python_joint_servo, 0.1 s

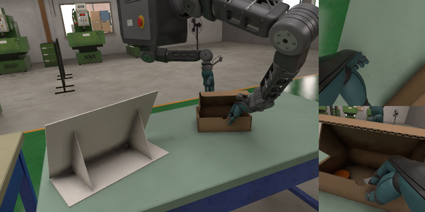R joints 27 73 -87 109 139 -19 -75, 247 -211 56, -30 37 -88, 63 77 10, 0, tips 15 38 125, 21 54 126, 4 54 125, -12 54 122. L joints 27 32 -56 100 59 -84 91, 365 48 109, -59 -58 -56, -46 -32 83, 96, tips 15 25 116, 21 -119 116, 4 -119 118, -13 -120 114. Torso joints 507. Base. Camera -525 -903 521, 47 81 -35, 85 -52 -7
right.servo_j([0.473, 1.282, -1.519, 1.905, 2.431, -0.329, -1.304])
right.gripper.move(0.000)
right.move_thumb(0.015, 0.038, 0.125)
right.move_index(0.021, 0.054, 0.126)
right.move_middle(0.004, 0.054, 0.125)
right.move_ring(-0.012, 0.054, 0.122)
left.servo_j([0.476, 0.567, -0.983, 1.737, 1.033, -1.463, 1.584])
left.gripper.move(0.096)
left.move_thumb(0.015, 0.025, 0.116)
left.move_index(0.021, -0.119, 0.116)
left.move_middle(0.004, -0.119, 0.118)
left.move_ring(-0.013, -0.120, 0.114)
torso.move(0.507)
base.move(0.000, 0.000, 0.000)

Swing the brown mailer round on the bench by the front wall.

right.servo_j([0.471, 1.280, -1.520, 1.904, 2.430, -0.327, -1.304])
right.move_thumb(0.019, 0.069, 0.109)
right.move_index(0.020, 0.037, 0.118)
right.move_middle(0.005, 0.046, 0.121)
right.move_ring(-0.012, 0.048, 0.120)
left.move_thumb(0.016, 0.025, 0.116)
left.move_index(0.021, -0.119, 0.117)
left.move_middle(0.004, -0.118, 0.118)
